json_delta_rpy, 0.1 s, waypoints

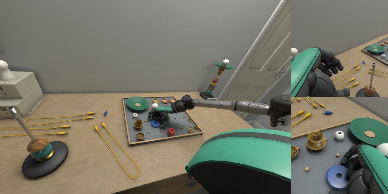R 412 -427 17, -10 47 -88, 97 24 1, 41, tips 15 8 116, 15 85 117, 6 44 74, -10 40 66, -22 39 60. L 563 210 326, -22 -57 -79, -73 63 -26, 39, tips 15 -20 124, 21 -74 125, 4 -74 125, -12 -75 122, -28 -77 109. Base. Head -41 24. Camera 172 -60 475, 58 -60 -55, -64 -76 15

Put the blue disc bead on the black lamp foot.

{"right": {"position": {"x": 0.1, "y": -0.2, "z": -10.1}, "rotation": {"roll": -0.3, "pitch": 0.0, "yaw": -0.3}, "grip": 0.33, "thumb": {"thumb_x": 0.9, "thumb_y": 6.8, "thumb_z": -8.3}, "index": {"index_x": 1.0, "index_y": -5.8, "index_z": -8.8}, "middle": {"middle_x": 0.0, "middle_y": -0.5, "middle_z": -0.3}, "ring": {"ring_x": 0.0, "ring_y": 0.0, "ring_z": 0.1}, "little": {"little_x": 0.2, "little_y": 0.0, "little_z": 0.1}}, "left": {"position": {"x": 0.1, "y": -0.3, "z": -0.1}, "rotation": {"roll": 0.0, "pitch": 0.0, "yaw": 0.1}, "thumb": {"thumb_x": 0.1, "thumb_y": 0.3, "thumb_z": 0.0}, "index": {"index_x": 0.0, "index_y": 0.8, "index_z": -0.3}, "middle": {"middle_x": 0.0, "middle_y": 0.2, "middle_z": -0.2}, "ring": {"ring_x": 0.0, "ring_y": 0.4, "ring_z": 0.0}, "little": {"little_x": 0.1, "little_y": 0.2, "little_z": 0.0}}, "base": {"forward": 0.3, "left": -0.4, "turn_left": 0.0}, "head": {"pan": 0.8, "tilt": -0.2}}
